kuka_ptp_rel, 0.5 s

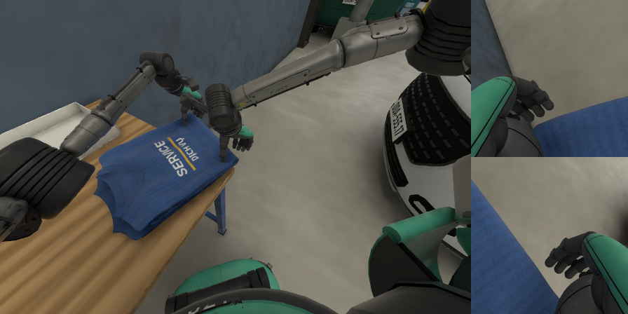R joints 126 29 -125 115 -100 77 -51, 467 -105 66, -12 13 -98, 69 -70 -17, 62, tips 15 8 124, 21 85 125, 4 85 125, -12 85 121, -28 87 109. L joints 79 4 -52 49 55 -74 -12, 658 -7 66, -12 13 -98, -68 71 17, 61, tips 15 -8 124, 21 -85 125, 4 -84 125, -12 -85 121, -28 -87 109. Torso joints 207. Base. Head -15 42. Camera 152 -21 449, 59 -19 -78, -26 -97 4

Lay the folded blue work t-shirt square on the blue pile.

R: PTP_REL {A1 0.40, A2 0.06, A3 -1.20, A4 -0.06, A5 -2.07, A6 0.66, A7 0.24}
R: GRIP(60.2)
R: SET_middle({middle_x -0.1, middle_y -0.2, middle_z 1.1})
L: PTP_REL {A1 -0.02, A2 -1.27, A3 0.46, A4 -1.66, A5 -0.30, A6 3.07, A7 -0.65}
L: GRIP(59.8)
